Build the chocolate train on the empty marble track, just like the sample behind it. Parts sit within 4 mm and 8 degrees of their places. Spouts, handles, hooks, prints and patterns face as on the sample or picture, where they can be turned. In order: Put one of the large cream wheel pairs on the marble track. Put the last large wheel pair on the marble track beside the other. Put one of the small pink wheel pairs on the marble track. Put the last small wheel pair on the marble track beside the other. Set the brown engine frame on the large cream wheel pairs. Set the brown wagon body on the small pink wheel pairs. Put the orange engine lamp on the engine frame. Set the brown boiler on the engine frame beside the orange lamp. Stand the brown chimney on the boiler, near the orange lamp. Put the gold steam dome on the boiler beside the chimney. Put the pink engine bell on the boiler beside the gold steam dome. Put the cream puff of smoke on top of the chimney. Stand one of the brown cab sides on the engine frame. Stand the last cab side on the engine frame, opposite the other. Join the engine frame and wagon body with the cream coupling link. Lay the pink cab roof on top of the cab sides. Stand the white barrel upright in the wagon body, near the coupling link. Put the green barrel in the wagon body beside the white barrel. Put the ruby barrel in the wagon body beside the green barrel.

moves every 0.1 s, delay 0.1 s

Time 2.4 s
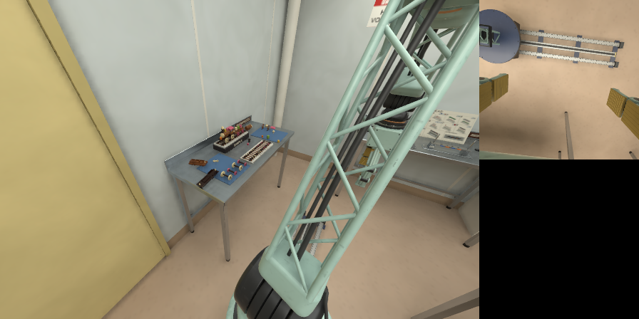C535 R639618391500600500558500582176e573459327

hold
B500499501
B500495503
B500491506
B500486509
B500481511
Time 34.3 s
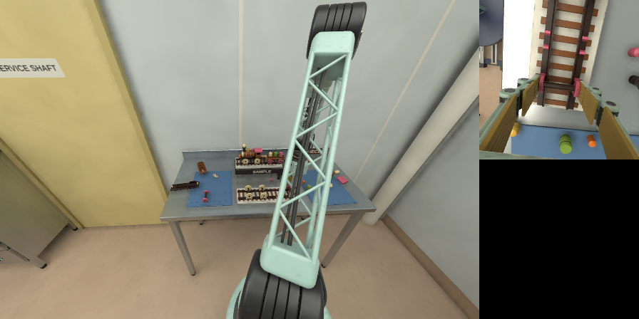C535 R581684433500600500494500600074e563492386

hold
hold
hold
hold
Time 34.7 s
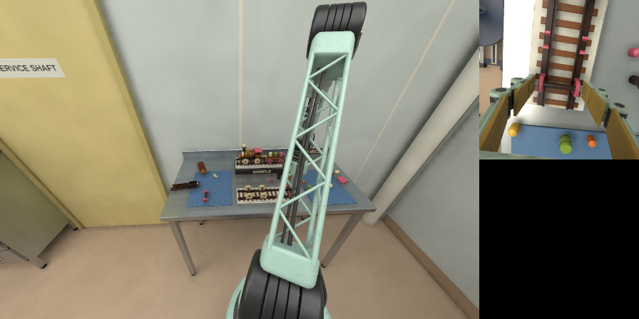C535 R581684433500600500494500600092e563492386

hold
R498493500
R495486500
R483479499
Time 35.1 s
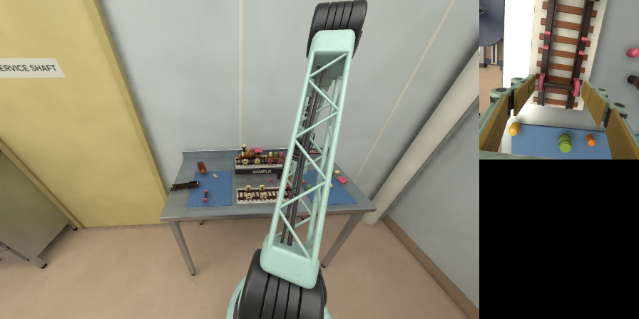C535 R580682433500600500494500600092e563491386

R470477498
R457481498
R450487498
R446494498
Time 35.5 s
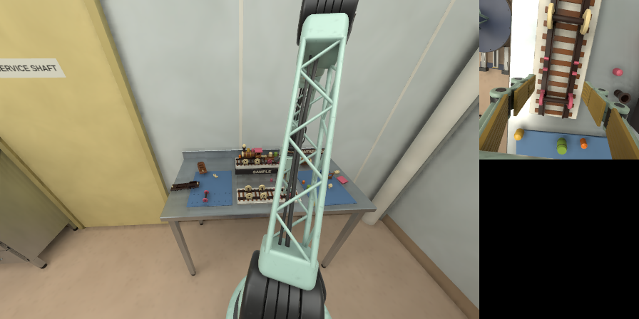C535 R566673432501600501494499600092e553484381

R445497497
R445499497
R445499497
R445499497
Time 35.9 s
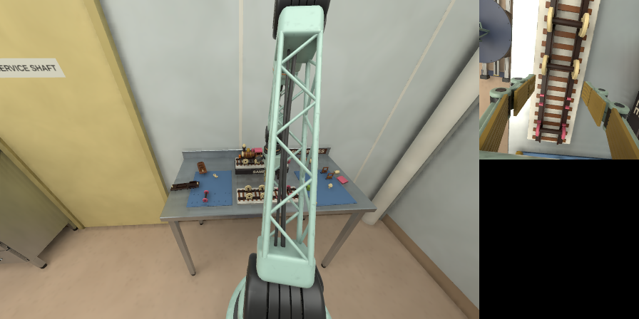C535 R542672431502600501494500600092e536480380

R446500497
R445500498
R445499497
R445499497
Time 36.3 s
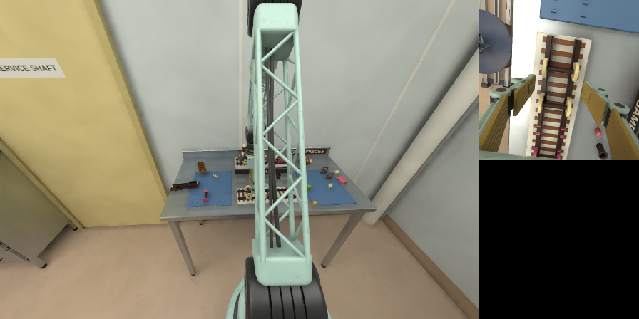C535 R518671429502600500494500600092e520479380

R445500497
R445500498
R445500497
R445500497
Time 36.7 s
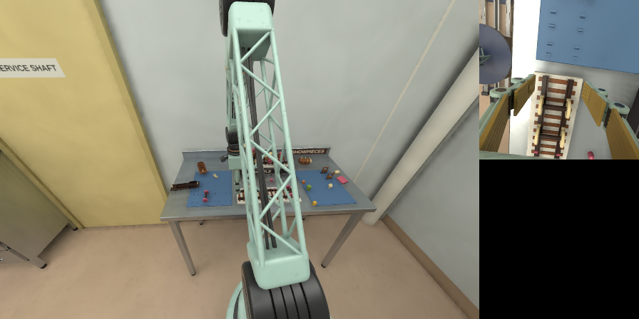C535 R494670428502600500494500600092e503479378

R444500497
R444501498
R445502498
R447505498
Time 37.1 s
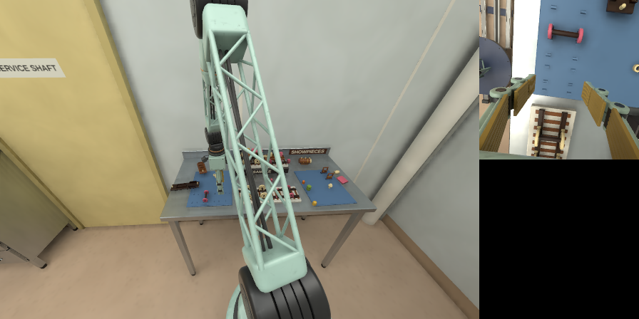C535 R469670427502600500494500600092e488480376

R450507498
R459510498
R471513498
R484512499
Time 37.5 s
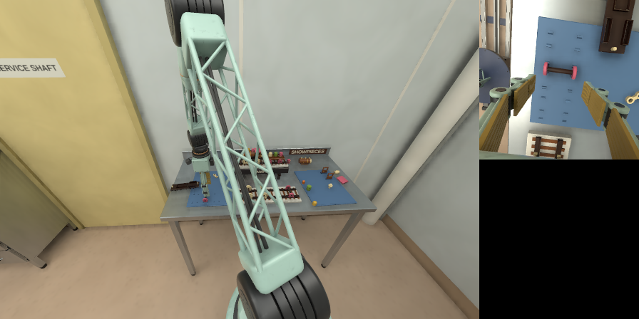C535 R450674426502600500494500600092e474484375

R494509500
R499505501
hold
R500500500
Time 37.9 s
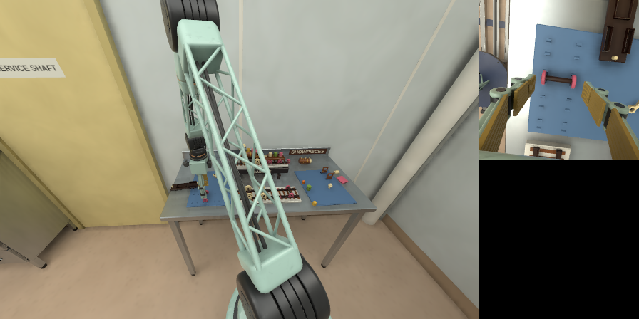C535 R447677426501600500494500600092e470487377

hold
R500501500
R500507500
R500515500
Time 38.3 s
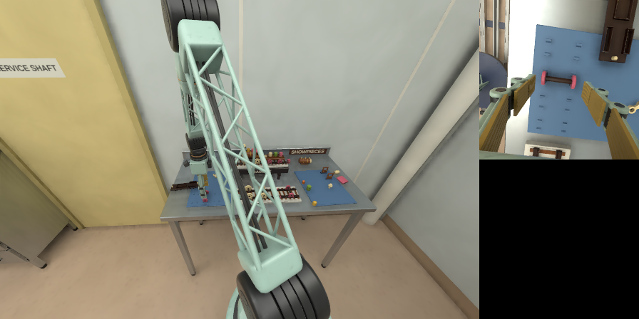C535 R447677426500600500494500600092e471487378

R500522500
R500524500
R500518500
R500511500
